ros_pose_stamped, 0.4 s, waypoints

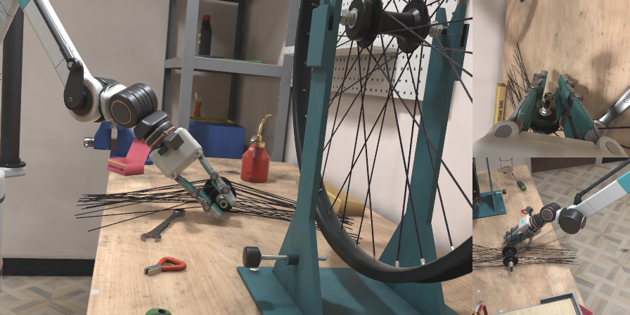R 787 116 40, 68 31 -67, -52 -43 -73, 23. Camera 1302 -673 275, -52 84 -15, 84 54 10
pose: {position: {x: 0.7873, y: 0.1161, z: 0.0399}, orientation: {x: -0.808, y: 0.424, z: -0.252, w: 0.322}}
gripper: {position: 0.0232}

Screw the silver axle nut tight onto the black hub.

pose: {position: {x: 0.7863, y: 0.1126, z: 0.0373}, orientation: {x: -0.734, y: 0.409, z: -0.307, w: 0.447}}
gripper: {position: 0.0002}
